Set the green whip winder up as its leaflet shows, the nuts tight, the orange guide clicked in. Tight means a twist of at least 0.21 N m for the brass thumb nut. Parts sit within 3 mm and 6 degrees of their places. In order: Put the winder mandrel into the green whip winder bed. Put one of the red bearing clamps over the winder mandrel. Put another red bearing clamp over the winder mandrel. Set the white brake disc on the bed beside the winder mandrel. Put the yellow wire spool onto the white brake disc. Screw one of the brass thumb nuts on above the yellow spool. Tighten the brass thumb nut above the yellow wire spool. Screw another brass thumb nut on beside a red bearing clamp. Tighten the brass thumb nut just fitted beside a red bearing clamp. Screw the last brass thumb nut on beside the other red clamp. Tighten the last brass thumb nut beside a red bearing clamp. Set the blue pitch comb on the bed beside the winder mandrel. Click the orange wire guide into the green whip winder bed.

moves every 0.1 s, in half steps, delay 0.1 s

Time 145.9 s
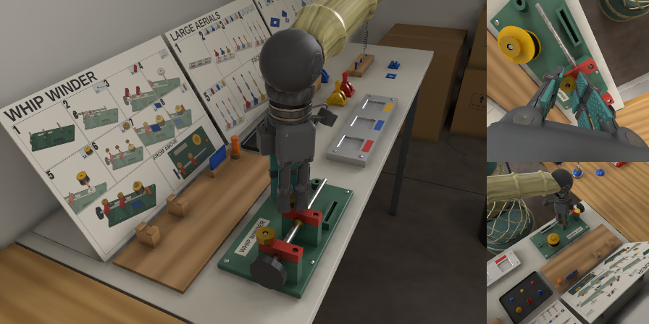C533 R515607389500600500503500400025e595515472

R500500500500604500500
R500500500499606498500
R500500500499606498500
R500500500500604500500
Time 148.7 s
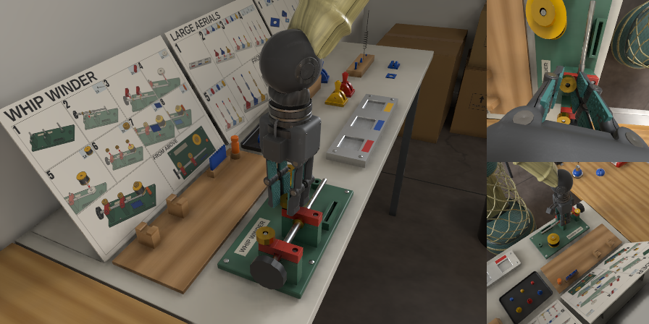C533 R514607389500600500565500424025e596466420

R500502500502560499500
R502502499502524499500
hold
R500502500
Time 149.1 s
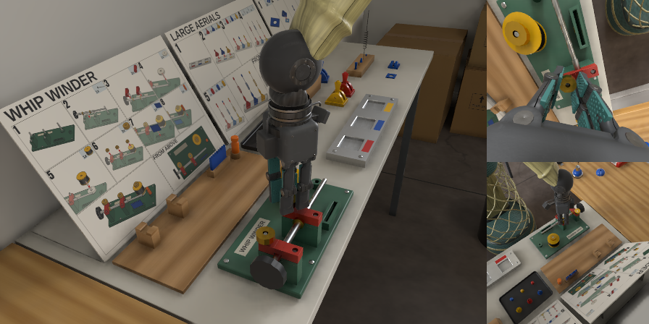C533 R514607389500600500542500409025e597464412

R500502500500500500512
hold
hold
hold
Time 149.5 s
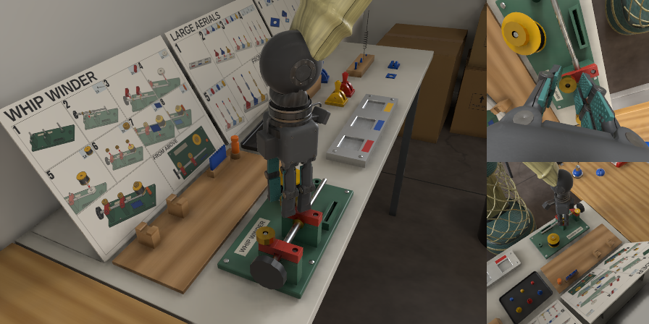C533 R514607389500600500541500409037e596464412

R500498497500496500500
R502498499500462500500e499504520
R500500500500418500500
R500500500500396500500
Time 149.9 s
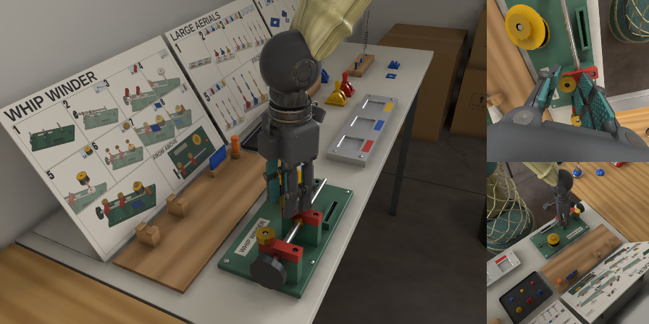C533 R514607389500600500566500425037e596466418

R498500501500390500500
R500500500500390500500
R502500499500390500500e497532566
R500500500498390501500
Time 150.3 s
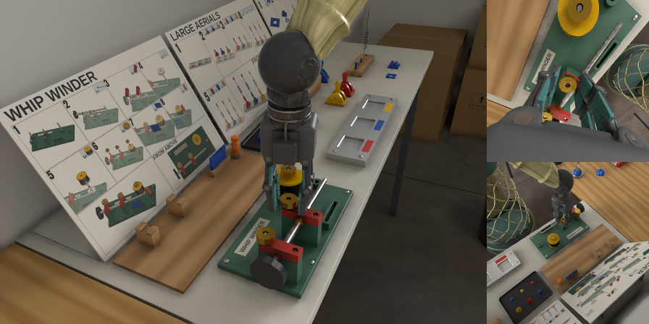C533 R514607389501600500600499497037e595472433

R502500499498390501500
R500500500501390502500
R500500500501392502500e498536549
R499500498500392500500
